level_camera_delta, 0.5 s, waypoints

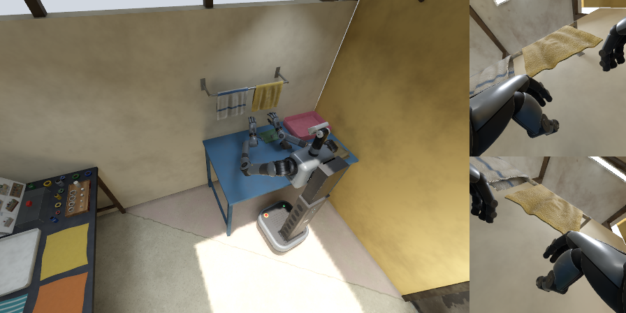R 379 1207 1557, -51 10 85, -6 -99 9, 40, tips 17 18 124, 26 75 125, 6 76 125, -15 75 121. L 214 1206 1491, -14 10 98, 2 99 -10, 40, tips 17 -19 123, 26 -75 125, 6 -75 125, -15 -75 121. Base. Camera 1469, 3 75 66, 100 -5 0

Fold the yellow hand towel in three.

R519421446545500527501t499500500i500501500m500500500r500500500 L520421447551500507501t500501500i500500500r500500500 B500500500
